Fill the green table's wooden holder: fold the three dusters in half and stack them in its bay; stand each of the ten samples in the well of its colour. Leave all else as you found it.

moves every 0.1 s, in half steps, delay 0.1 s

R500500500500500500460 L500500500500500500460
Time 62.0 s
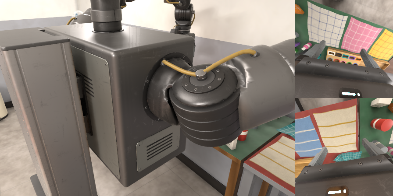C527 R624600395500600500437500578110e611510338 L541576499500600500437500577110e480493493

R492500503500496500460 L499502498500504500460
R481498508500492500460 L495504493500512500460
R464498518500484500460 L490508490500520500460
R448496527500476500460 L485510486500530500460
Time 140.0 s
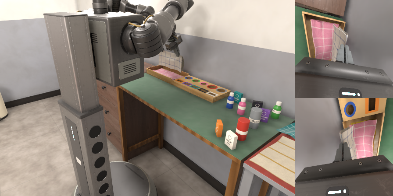C527 R552597601537589526428545448002e541512528 L527598635537589527572455552002e445513622

R511516509 L510516507
R515518511503498498500 L515518511
R518518512 L516520513
R519518513 L519518513502500499500
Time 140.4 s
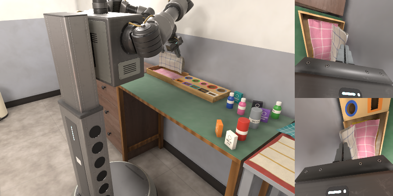C527 R554600603537589527428546448002e541515529 L529600637538589527572454552002e446516622

R520516515e504534509 L520516515
R522516517 L522514517
R522516517 L522514517
R519514513 L519514513
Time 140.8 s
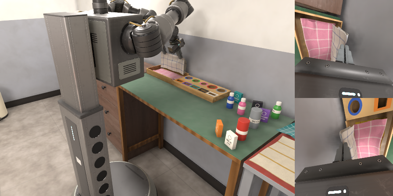C527 R558603605537588528429547448002e542520530 L533603639538588527572453552002e449519621

R508514504 L509516506
R495516496500500500500 L498516497500500500500
R486518490498500501500 L485518489498500501500
R481520487 L480520485e493500505
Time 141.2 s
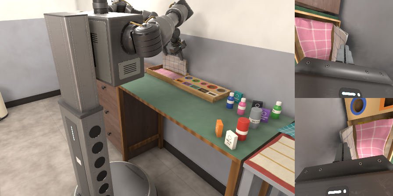C527 R559607607537588528429547448002e541524531 L535607641538589527572453552002e451522621

R480520485497500502500 L480520485497500502500e495500503
R481520484 L480520485
R482520486498500504500 L482520486498500504500
R482520486 L481520487
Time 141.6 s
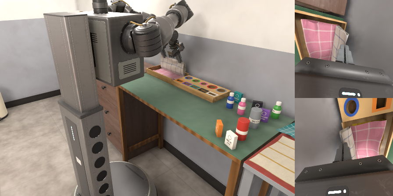C527 R556611604536589527428545447002e542525531 L531611638537589526572455553002e450522622

R482520486498500504500e512516496 L482520486498500504500
R482520486e512524499 L482520486
R482520486497500502500e507520500 L482520486497500502500
R482522486497500502500 L482520488498500504500
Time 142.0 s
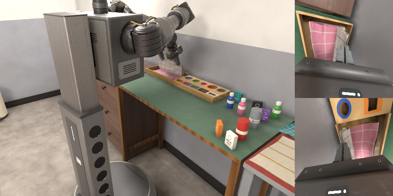C527 R552614602534590526427543447002e544527530 L528615636535590525573457553002e449524623

R482522488496500505500 L482522488496500505500
R482522488496500505500 L482522488496500505500
R484522487496500505500 L482524486495500506500
R482524486495500506500 L482522486495500506500
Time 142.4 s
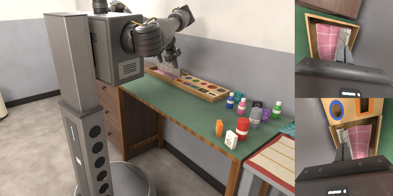C527 R549619599532592523426539446002e544530530 L524619633532592523574461554002e448525623

R482524486495500506500 L482522486495500506500
R484522487495500506500 L484522487496500505500
R482522486496500508500 L484524487496500508500
R482522486496500508500 L484524487496500508500
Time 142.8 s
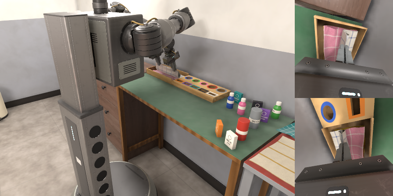C527 R546623597528594520424535445002e545533531 L521623631528594520576465555002e448528624

R482524486494500509500 L482522486494500509500
R482522486493500507500 L480522485493500507500
R481520487493500507500 L480520485493500507500
R480520485493500510500 L480520485493500510500
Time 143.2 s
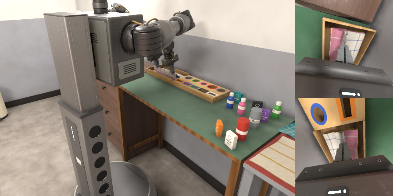C527 R542628594523596517423529444002e545536531 L517628628523596516578472556002e449530624

R478518483492500513500 L478518483492500513500
R478516483490500514500 L478516483490500514500
R480512485489500513500 L481512484491500511500
R484508487493500510500 L485508489493500510500
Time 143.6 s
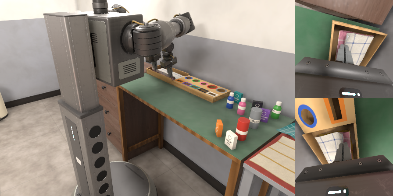C527 R538631591516598512421520442002e546538530 L513631625516598511579481558002e450531624

R490504493 L491504494
hold
hold
hold
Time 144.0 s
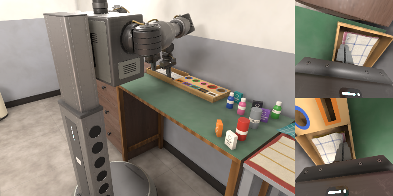C527 R536633590511599509420514442002e546539531 L511633624511599508580486558002e451532623

hold
hold
R500500500500500500512 L499500498500500500512
hold
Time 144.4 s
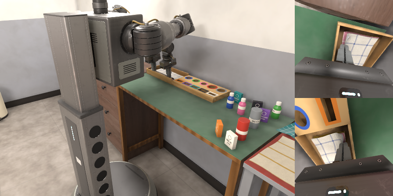C527 R536633590511599509420514442002e546539530 L511633624511599508580486558002e451532623

hold
hold
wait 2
R499494498 L500494500
R499488498 L500488500e499484498
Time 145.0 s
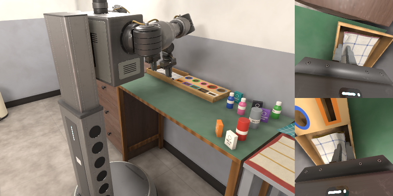C527 R536633590511599509420514442014e546539531 L511633623511599508580486558014e451532623

R498476497497500500500 L499476498
R497468495 L498466497
R494454495498500501500e500462497 L494454495
R493446493500500503526 L489446495498500501526
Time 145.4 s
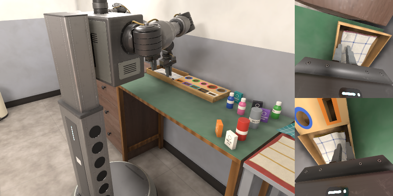C527 R536629589511599508420514441014e546537531 L511629623511599508580486558014e450528623

R488436484496500505500 L481438491496500505500
R486432473493500507500 L474432484494500509500
R486438466494500509500e518446480 L468438483493500510500
R490452465494500509500e517446478 L470450485494500509500
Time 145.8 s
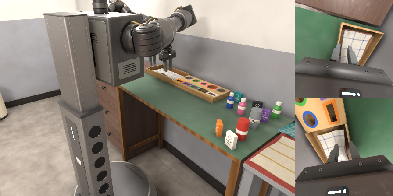C527 R533617587508599506420510441040e547528528 L508617622509599506580489558030e447521623

R494472475495500506500 L479472491495500506500
R497488490
hold
hold
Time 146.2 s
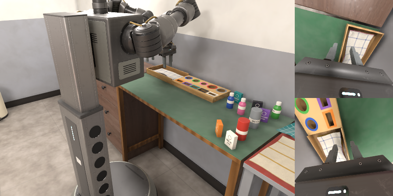C527 R532610581504600503419505441040e550521526 L503611619505600503581495559040e444516623

hold
hold
hold
L500498500
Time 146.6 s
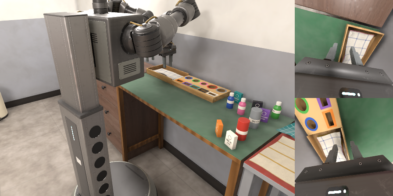C527 R532611582504600502419505441040e549521526 L503611620504600502581495559040e444516623

hold
hold
L499500498
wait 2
R497502510500500500467 L486494500501500502540
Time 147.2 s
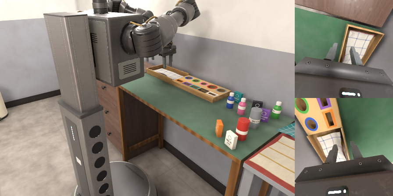C527 R532611582504600503419505441040e549521526 L503611620504600503581495559040e444516623

R493506522500500503500 L468490503500500503540
R487512536498500504500 L443482503498498504540
R484516546498500504500 L426480503498498504540e439478514
R483518549498500504500 L418480502498500504540e432476514
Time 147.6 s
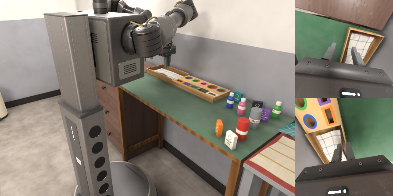C527 R531612585503600502419503441007e546523528 L498609620503600502581496559056e440515624

R487520544 L417480498498500504540
R489522537498500501500 L421480492
R493524532498500501500 L424482486497500502500
R494524526 L426482482
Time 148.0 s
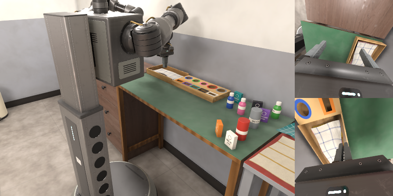C527 R528616595500600500419500441004e532530536 L481605620501600501581498559110e422510628

R495524521 L423484478
R496520512 L425486477
R499510506 L431488475e439488497
L456492482e465492496
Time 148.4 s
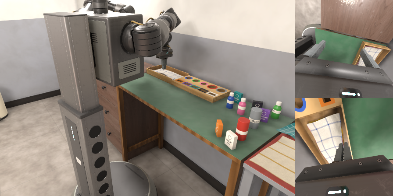C527 R527620598500600500419500441004e528534538 L467602616501600500581499559110e412510629

L480496490
hold
hold
hold
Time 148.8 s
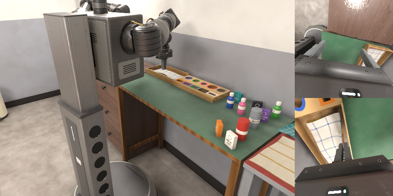C527 R527621598500600500419500441004e527534538 L462601614501600500581499559110e406509628

hold
R499500498
R499500498
hold
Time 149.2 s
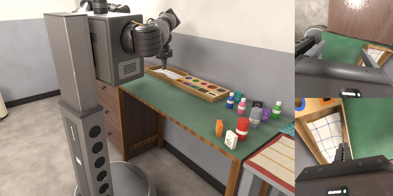C527 R527621599500600500419500441004e527534538 L462601614500600500581500559110e407509628

hold
hold
R500502500
R500506500
R500510500
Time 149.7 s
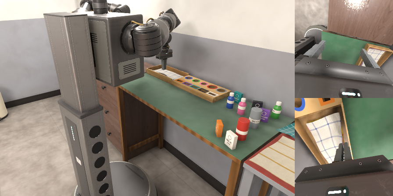C527 R527621598500600500419500441004e527534538 L462601614500600500581500559110e407509628

R500512500503500500500
R500510500
hold
hold
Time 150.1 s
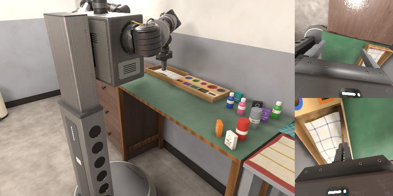C527 R527623599500600501419501441004e528536538 L462601614500600500581500559110e407509628

hold
R500508500503500505500
R502514503511500509500
R503522505520500515500
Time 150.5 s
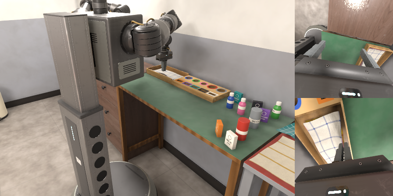C527 R527625599497600504419500441004e532536537 L462601614501600500581500559110e407509628

R505522507526500519500
R505522507524500520500
R502514506519500516500
R500508503
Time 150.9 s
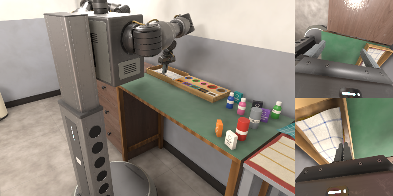C527 R528628600487598518419500441004e545539531 L462601614500600500581500559110e407509628

R498502501505500504500
hold
R500500500
hold
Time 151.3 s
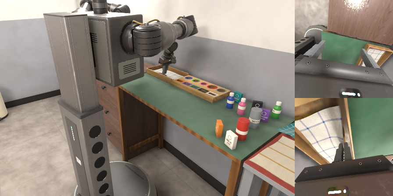C527 R528629600485597521419500441004e550541528 L462601614500600500581500559110e407509628

R500502500
R499506498
R499510498
R500512500
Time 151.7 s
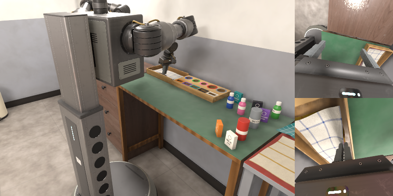C527 R528630600485597521419500441004e550541528 L462601614500600500581500559110e407509628

R500512500
R500510500
R500510500
R500510500
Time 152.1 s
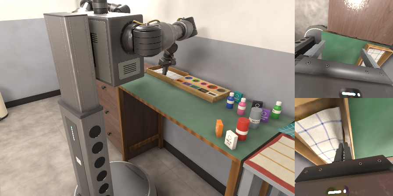C527 R528632600485597521419500441004e549543528 L462601614500600500581500559110e407509628

R499512498
R499512498
R499512498
R500500500
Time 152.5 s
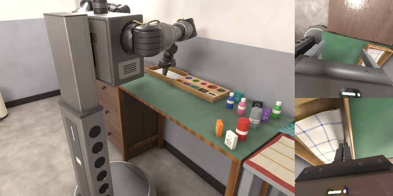C527 R528634600485597521419500441004e549544529 L462601614500600500581500559110e407509628

hold
hold
hold
hold
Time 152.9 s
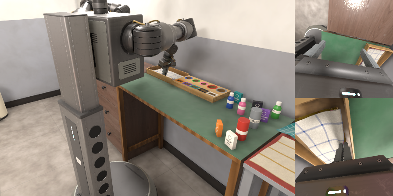C527 R528633600485597521419500441004e549544529 L462601614500600500581500559110e407509628

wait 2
R502492499
R500484497
R503470493
R505458489500500500536
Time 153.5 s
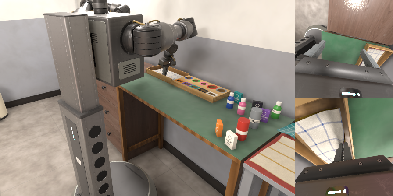C527 R528632600485597521419500441004e550543528 L462601614500600500581500559110e407509628

R508446480499500498500
R510442469495500496500
R512440452490500493500
R515440435485500489500
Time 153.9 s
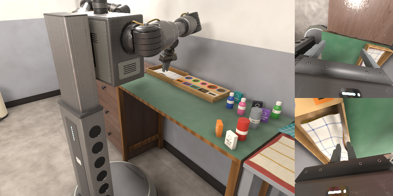C527 R529622595486597519419500441027e553537526 L462601614500600500581500559110e407509628

R515448425484500487500
R515456421484498487500e518448477
R514466416483496490500e520450473
R513472415483496490500e514448475
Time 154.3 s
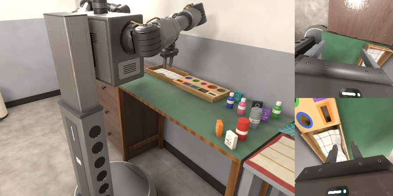C527 R532612581494599509420501441040e558527521 L462601614500600500581500559110e407509628

R510480424486496490500e508452480
R507488441487496492500e502462486
R503494466
hold
